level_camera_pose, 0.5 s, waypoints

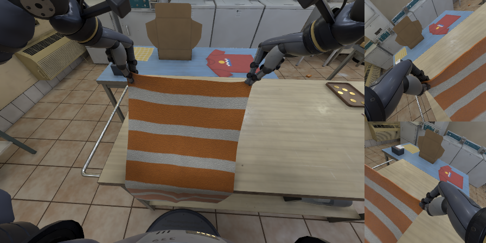R 186 212 326, -30 95 -4, -12 0 99, 0, tips 13 43 124, 22 43 123, 6 50 127, -10 43 56, -22 42 51. L -140 212 344, 9 100 -1, -19 1 -98, 0, tips 13 -37 125, 22 -48 125, 6 -49 126, -10 -43 56, -22 -42 51. Base. Head 3 50. Camera 1336, 0 77 64, 100 0 0
R547553332470595496488500599000t500500500i500500500m500500500r500500500l500500500 L465553336509600499481501402000t500500500i500500500m500500500r500500500l500500500 B500500500 E500500

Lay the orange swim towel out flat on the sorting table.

R547558336470595496488500599000t506526487i497491496m499484490 L465558340t505468485i497514493m499515491
